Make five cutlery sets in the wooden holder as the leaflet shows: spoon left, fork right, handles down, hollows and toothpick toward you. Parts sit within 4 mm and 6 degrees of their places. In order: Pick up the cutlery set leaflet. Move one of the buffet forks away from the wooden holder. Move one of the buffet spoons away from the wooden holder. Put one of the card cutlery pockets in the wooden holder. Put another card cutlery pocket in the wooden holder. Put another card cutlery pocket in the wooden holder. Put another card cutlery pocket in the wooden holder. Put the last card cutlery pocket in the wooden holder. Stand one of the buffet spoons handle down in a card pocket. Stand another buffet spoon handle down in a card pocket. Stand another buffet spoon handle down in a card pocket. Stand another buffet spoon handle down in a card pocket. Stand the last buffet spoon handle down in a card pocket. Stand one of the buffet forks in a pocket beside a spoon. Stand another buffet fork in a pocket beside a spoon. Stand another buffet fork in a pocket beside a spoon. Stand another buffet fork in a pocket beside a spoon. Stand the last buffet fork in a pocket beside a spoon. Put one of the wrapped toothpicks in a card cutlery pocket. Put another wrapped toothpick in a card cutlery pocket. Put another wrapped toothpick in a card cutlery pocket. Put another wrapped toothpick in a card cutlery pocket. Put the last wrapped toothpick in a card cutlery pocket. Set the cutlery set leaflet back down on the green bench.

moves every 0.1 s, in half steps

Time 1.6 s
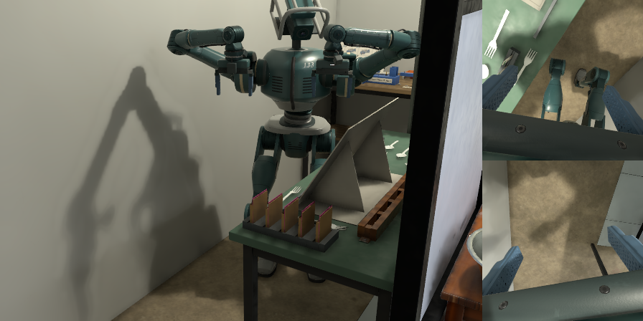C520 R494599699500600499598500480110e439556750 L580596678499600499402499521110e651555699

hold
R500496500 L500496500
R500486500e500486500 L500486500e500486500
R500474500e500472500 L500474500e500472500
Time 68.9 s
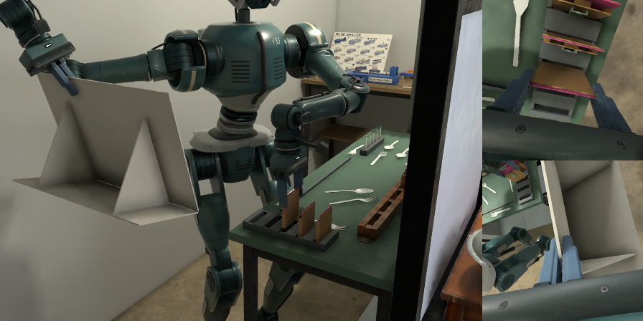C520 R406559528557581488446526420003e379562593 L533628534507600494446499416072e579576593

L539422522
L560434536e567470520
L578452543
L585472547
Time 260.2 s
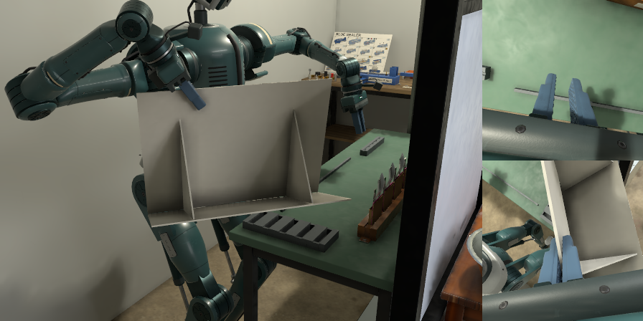C520 R482560502551581529525518405003e390555503 L599619647524596485444501417019e552553718

R566498576496482496500 L426498566
R566500576496482496500 L430498562e409472543
R566500574496482496500 L443500553e418480533
R566498574496484498500 L458500540
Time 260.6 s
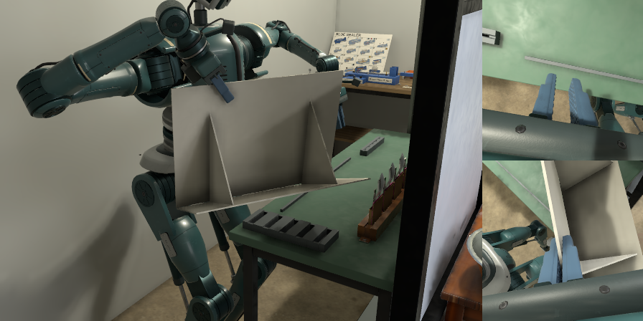C520 R496560518548581533538515409003e401551494 L585619659524596485444501417019e533547727

R566498574498484498500 L475500523
R566500574498482496500
R566500574496482496500e596472465 L498502502
R566498574496482496500e604470472
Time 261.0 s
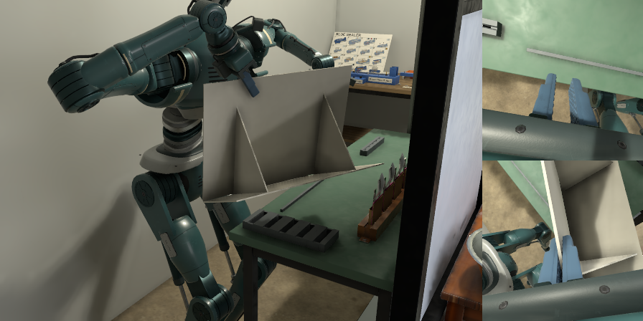C520 R511561535544582537550512414003e421546485 L583619661524596485444501417019e528546728

R566498574496482496500e605468480
R566500574498482496500
R566498574498484496500
R568498574496484496500
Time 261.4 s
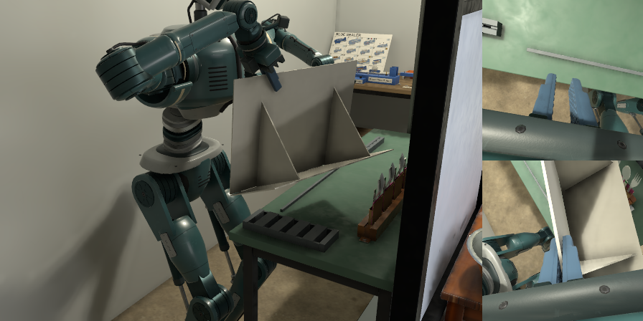C520 R525561551540582540560509421003e445540482 L583619661524596485444501417019e528546728

R568498572496482494500
R568500572498482494500e603478524
R566500572498484496500e600476534
R566498574496484496500e600478542
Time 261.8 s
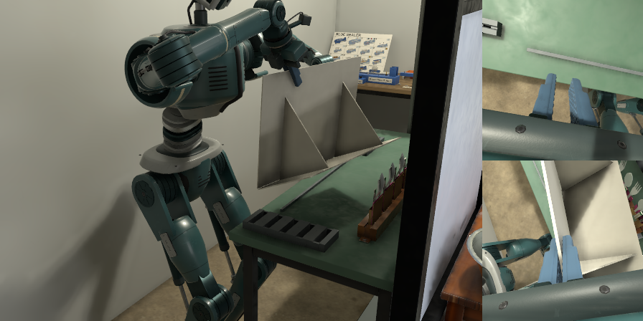C520 R539562567536583543571506429003e469535486 L583619661524596485444501417019e528546728

R568498574496484496500e597486548
R570498572496482496500e591488553
R570500570498482496500e585490559
R572504566500484498500
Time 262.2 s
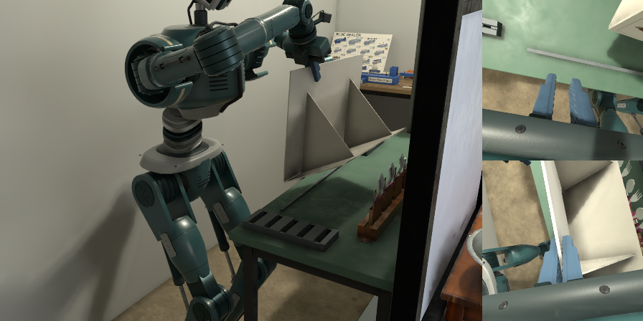C520 R554562583531584545580503440003e489532498 L583619661524596485444501417019e528546728

R575514550506486504500
R576526528509490513500
R572534504513494519500
R561536485517498521500
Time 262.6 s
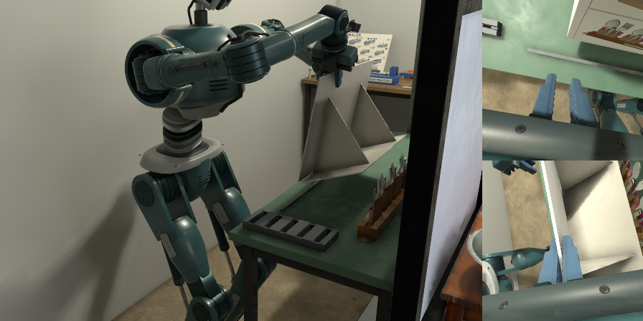C520 R569569588516583554583518447003e503538509 L583619661524596485444501417019e528546728

R552538473519500523500
R548538469519502523500
R550538471517502523500
R550538471517502523500
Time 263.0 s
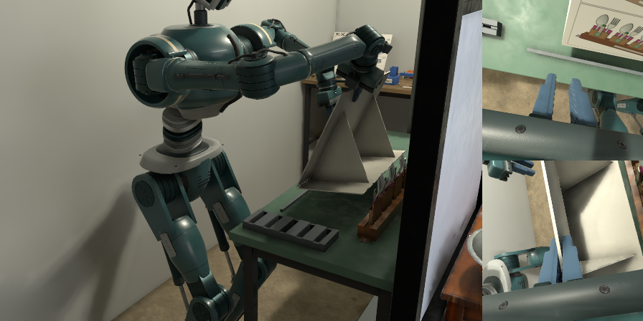C520 R579578582501577564577540451003e510548515 L583619661524596485444501417019e528546728

R537544478513502517500
R521550487508502508500
R508552494
R502546498502500502500
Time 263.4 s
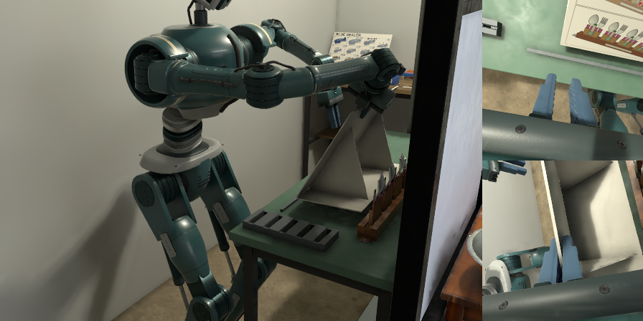C520 R583589579497574567574547452003e513555521 L583619661524596485444501417019e528546728

R500530498
R500512500
hold
hold
